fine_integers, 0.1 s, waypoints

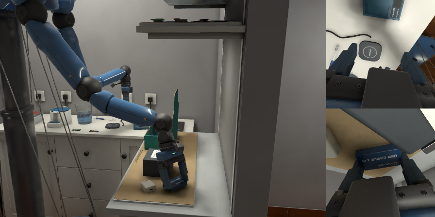R 623 -445 38, 21 -27 -94, 80 60 1, 79. L 375 503 114, 0 0 -100, 0 -100 0, 94. Base. Camera 522 -1387 562, 5 97 -25, 100 -6 0
62329,-44498,3781,12635,25171,-2147,7871,37509,50302,11406,-31414,-15,2,9400,0,0,0

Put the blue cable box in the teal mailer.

62340,-44553,4793,12657,25260,-2176,7753,37482,50317,11421,-31416,-15,-6,9400,1,21,1
